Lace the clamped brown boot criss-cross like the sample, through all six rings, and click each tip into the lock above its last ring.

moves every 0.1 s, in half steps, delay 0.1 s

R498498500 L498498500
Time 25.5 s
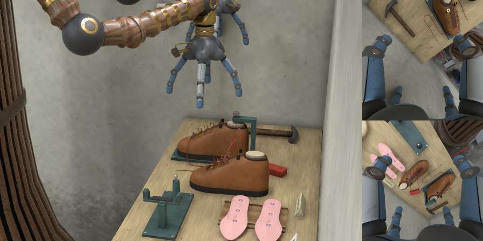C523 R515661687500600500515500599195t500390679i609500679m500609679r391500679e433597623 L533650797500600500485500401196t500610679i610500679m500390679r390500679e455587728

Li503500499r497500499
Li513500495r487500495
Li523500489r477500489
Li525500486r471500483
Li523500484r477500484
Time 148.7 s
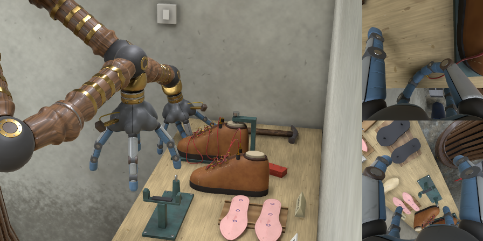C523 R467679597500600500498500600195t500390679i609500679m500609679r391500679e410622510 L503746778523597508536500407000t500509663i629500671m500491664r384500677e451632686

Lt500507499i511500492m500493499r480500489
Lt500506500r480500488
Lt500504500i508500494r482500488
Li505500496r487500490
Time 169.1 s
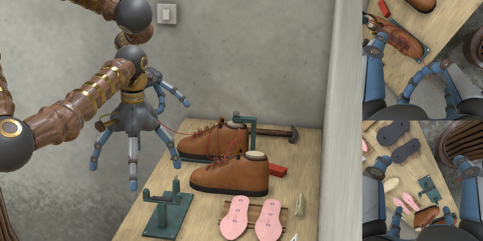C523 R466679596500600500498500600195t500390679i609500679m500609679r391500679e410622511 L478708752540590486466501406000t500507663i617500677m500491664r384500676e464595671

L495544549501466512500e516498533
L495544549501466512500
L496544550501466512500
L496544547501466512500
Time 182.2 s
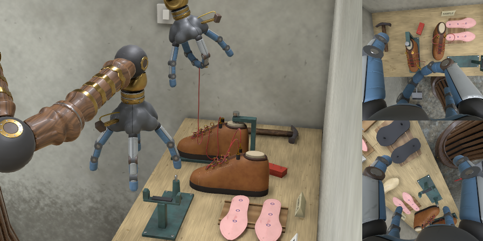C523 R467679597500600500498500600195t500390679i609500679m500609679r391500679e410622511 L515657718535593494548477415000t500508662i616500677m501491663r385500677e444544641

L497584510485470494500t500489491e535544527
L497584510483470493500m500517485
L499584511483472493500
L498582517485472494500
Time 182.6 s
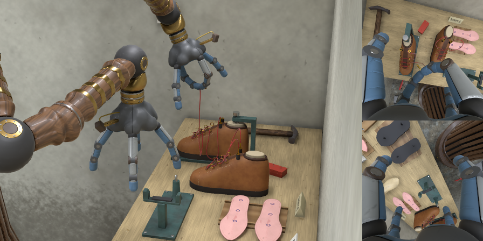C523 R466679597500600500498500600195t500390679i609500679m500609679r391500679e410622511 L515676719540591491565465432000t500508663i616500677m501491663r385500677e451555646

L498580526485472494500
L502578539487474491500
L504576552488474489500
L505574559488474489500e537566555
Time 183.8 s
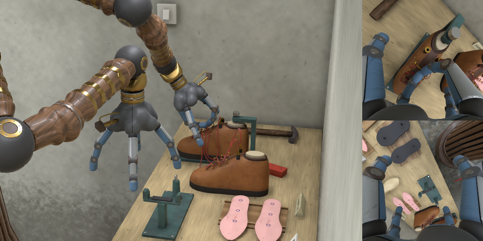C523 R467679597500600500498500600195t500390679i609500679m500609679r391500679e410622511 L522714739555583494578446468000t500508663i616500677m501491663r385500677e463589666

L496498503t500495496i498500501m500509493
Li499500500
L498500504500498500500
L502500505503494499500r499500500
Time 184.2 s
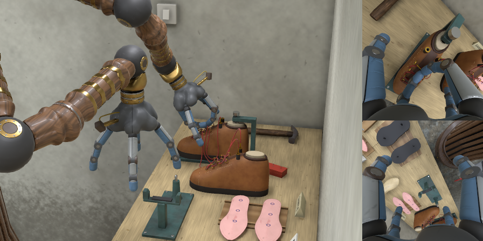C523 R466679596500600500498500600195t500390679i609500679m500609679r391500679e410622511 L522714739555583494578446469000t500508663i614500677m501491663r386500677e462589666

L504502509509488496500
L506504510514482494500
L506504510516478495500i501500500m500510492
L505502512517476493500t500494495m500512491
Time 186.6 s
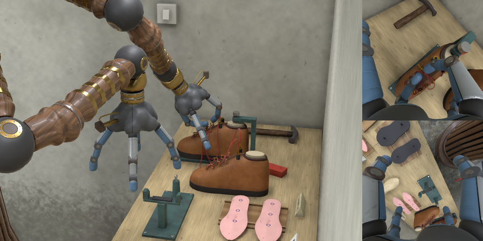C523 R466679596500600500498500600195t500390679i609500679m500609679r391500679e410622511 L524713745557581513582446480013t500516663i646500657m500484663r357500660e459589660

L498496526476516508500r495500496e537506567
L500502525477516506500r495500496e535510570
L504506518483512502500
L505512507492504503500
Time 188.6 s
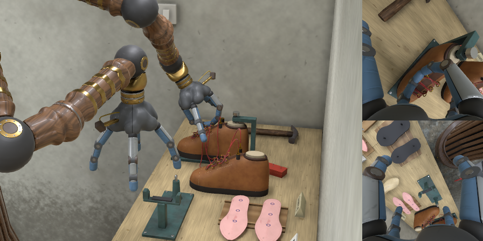C523 R466679597500600500498500600195t500390679i609500679m500609679r391500679e410622510 L527717748554584493582446479000t500507665i646500658m500492665r354500658e467592676

Lt500494493i493500506m500510490r507500506
Lt500494494i492500506r508500506
L499498506t500490491i492500506m500516486r508500506
L501498512t500485487i492500506m500523479r508500506
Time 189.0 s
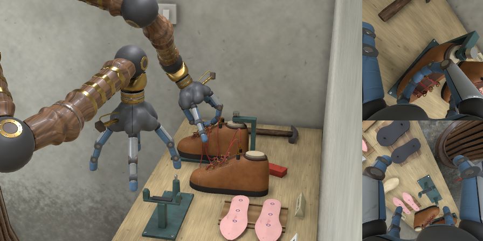C523 R466679596500600500498500600195t500390679i609500679m500609679r391500679e410622510 L527717749554584493582446479000t500507663i637500665m500491664r362500664e467592676

L501498516t500485486i492500505m500524477r508500505
L501496519t500484486i492500505r508500505
L499490520i492500505r508500505
L495482518503502504500i492500505m500525477r508500505
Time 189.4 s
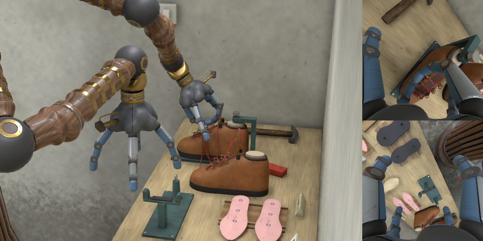C523 R467679597500600500498500600195t500390679i609500679m500609679r391500679e410622510 L528716752553584492582446479000t500507663i628500671m500491664r371500670e468593678

L492474520509504509500i492500505r508500505
L488466523514508516500i493500504r509500504
L482460527517512520500
L476460528520514522500t500485486i497500501m500525476r505500502
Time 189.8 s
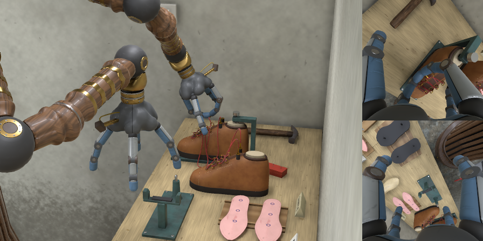C523 R466679596500600500498500600195t500390679i609500679m500609679r391500679e409622510 L525709757544590498585458470000t500507663i620500676m500491664r382500676e468588676

L464468526521516520500
L443480522519520515500i498500501r502500501e487502473
L426490520520524510500i497500501
L415496516518528509500
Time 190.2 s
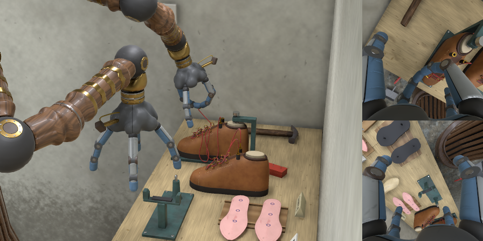C523 R467679597500600500498500600195t500390679i609500679m500609679r391500679e410622510 L513704762533594507583474451000t500507663i617500676m500491664r384500677e465589669

L413506515516530508500
L417516517517530507500
L425532519514530507500
L433550521510530507500
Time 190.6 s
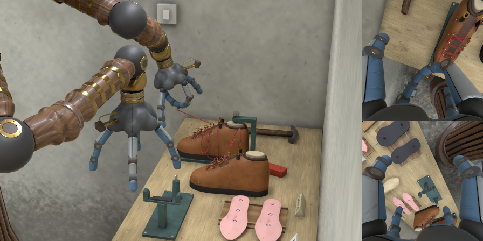C523 R466679596500600500498500600195t500390679i609500679m500609679r391500679e410622511 L495708766530595511570486430000t500507663i615500677m500491664r384500677e457602663

L436562523507532508500
L440566525507532508500
L446568521507530508500e468572517
L458572516507528508500e467566519
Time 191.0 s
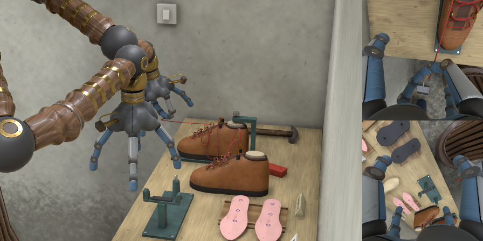C523 R467679597500600500498500600195t500390679i609500679m500609679r391500679e410622511 L482723770526596510551495414000t500507663i615500677m500491664r384500677e450620667

L478574511505526507500
L503574506502520505500
L528562508501512503500
L544544514502506501500
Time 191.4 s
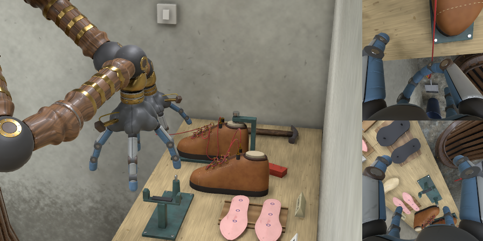C523 R466679596500600500498500600195t500390679i609500679m500609679r391500679e409622511 L482739772523597509537499407000t500507663i615500677m500491664r384500677e445631672

L554528517
L559520517500502500500
L556516518
L545512517
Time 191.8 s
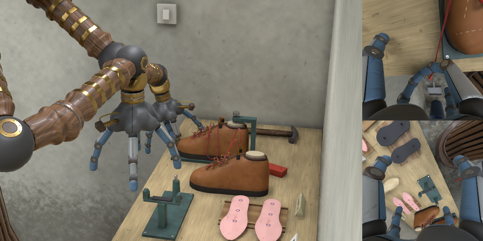C523 R467679597500600500498500600195t500390679i609500679m500609679r391500679e409622511 L495744776522597508535500407000t500507663i615500677m500491664r384500677e449632681

L538508513
L536504512
L527504509
Le511494510
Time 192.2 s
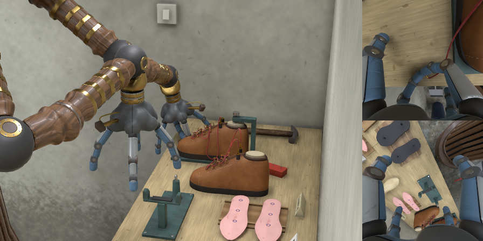C523 R466679597500600500498500600195t500390679i609500679m500609679r391500679e409622510 L503746778523597508536500407000t500507663i615500677m500491664r384500677e451632686

hold
hold
hold
Lt500492493m500514489
Lt500499500m500501500
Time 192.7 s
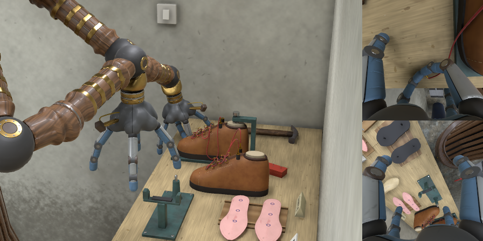C523 R466679596500600500498500600195t500390679i609500679m500609679r391500679e409622510 L503746778523597509536500407000t500507663i615500677m500491664r384500677e452631686

Lt500501500m500499500
Lt500503500i504500498m500497500r496500498
Lt500508499i516500492m500493499r485500492
Li521500489r483500491
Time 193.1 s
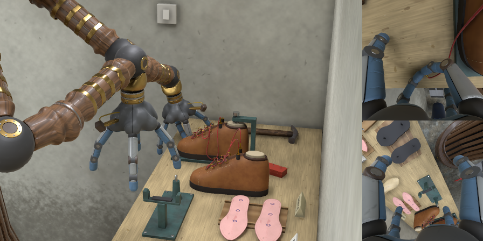C523 R466679597500600500498500600195t500390679i609500679m500609679r391500679e410622510 L503746778523597509536500407000t500509663i617500676m500490664r383500676e452631686

Li520500488m500495499r479500487
Lt500502500i514500490r483500488
Li509500493r488500491
Li507500494r493500494
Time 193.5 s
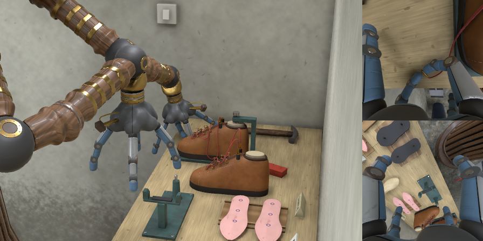C523 R466679597500600500498500600195t500390679i609500679m500609679r391500679e410622510 L503746778523597509536500407012t500515663i640500663m500484663r360500662e452631686

Li505500496r496500497
hold
L496496500
L489492499502500496500i501500499
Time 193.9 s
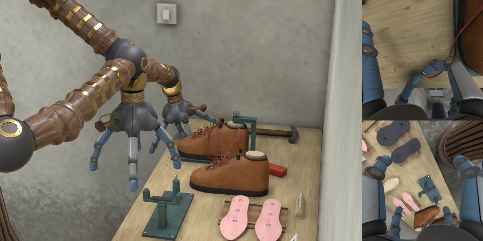C523 R466679597500600500498500600195t500390679i609500679m500609679r391500679e410622510 L503746778523597509536500407012t500516663i645500658m500484663r354500657e452631686

L482494495503500490500
L472498490506498485500
L472500492505500487500
L485500499502500492500
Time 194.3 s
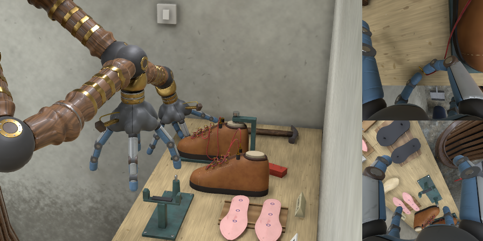C523 R466679597500600500498500600195t500390679i609500679m500609679r391500679e410622510 L499745776531594512536500407012t500516663i646500658m500484663r354500658e447634679

hold
hold
hold
hold
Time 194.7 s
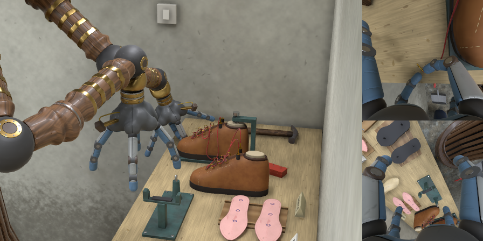C523 R467679597500600500498500600195t500390679i609500679m500609679r391500679e410622511 L498745777533594512536500407012t500516663i646500658m500484663r354500658e446634679

hold
hold
L497500501
hold
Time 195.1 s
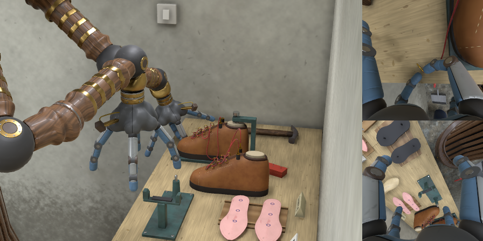C523 R466679596500600500498500600195t500390679i609500679m500609679r391500679e410622510 L498745777533594512536500407012t500516663i646500658m500484663r354500658e446634679

hold
hold
hold
hold
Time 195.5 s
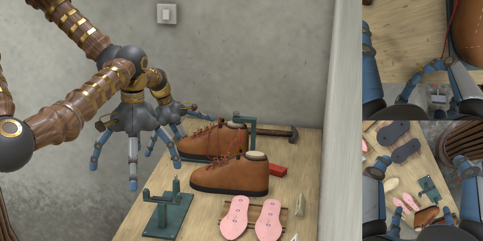C523 R467679597500600500498500600195t500390679i609500679m500609679r391500679e410622511 L498745777533594512536500407012t500516663i646500658m500484663r354500658e446634679

L500506504500502500500
L501514507499504502500
hold
hold
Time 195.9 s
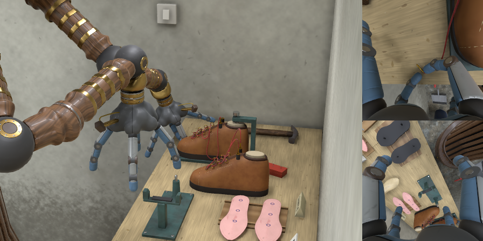C523 R466679596500600500498500600195t500390679i609500679m500609679r391500679e410622511 L499747777532594511535500406011t500515662i646500658m500485662r354500658e446635680

L499502502t500501501
hold
Lt500498501m500502501
Lt500496501m500504501
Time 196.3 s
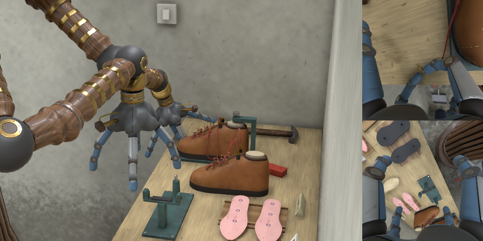C523 R466679596500600500498500600195t500390679i609500679m500609679r391500679e410622511 L499747777532594511535500406011t500515662i646500658m500485662r354500658e446635681

hold
Lt500496501m500504501
Lt500496501m499504501
Lt500496501m499504501
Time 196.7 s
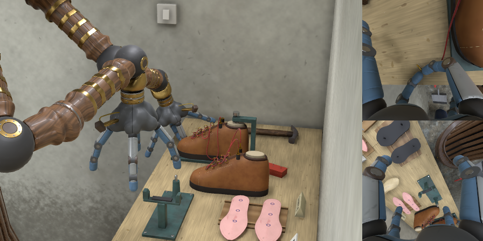C523 R466679596500600500498500600195t500390679i609500679m500609679r391500679e410622511 L499747777532594511535500406001t500510662i646500658m501490662r354500658e446635681

Lt500500499m499501499
Lt500498498i497500502m499505497r502500502
Lt500495496i493500506m499508494r506500505
Lt500494496i492500506m499509494r510500508
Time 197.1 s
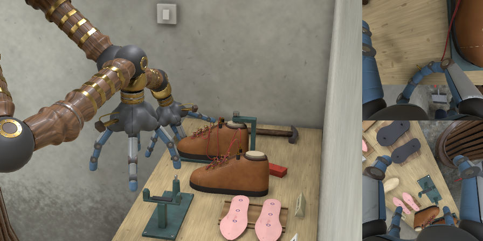C523 R466679597500600500498500600195t500390679i609500679m500609679r391500679e410622511 L499747777532594511535500406000t500508662i644500659m501491662r355500658e446635681

Li492500506
Li492500506r508500506
Li492500505r508500506
Li492500505r508500505
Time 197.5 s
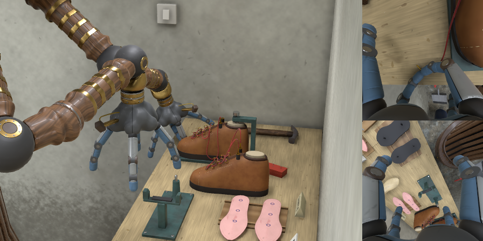C523 R466679596500600500498500600195t500390679i609500679m500609679r391500679e410622511 L499747777532594511535500406000t500508662i635500666m501491662r365500666e446635681

Li492500505r508500505
L497498501t500493495i492500505m500511492r506500504
L499474502t500489492i492500505m500516487r507500504
L502446501499498502500t500491493i491500504m500515488
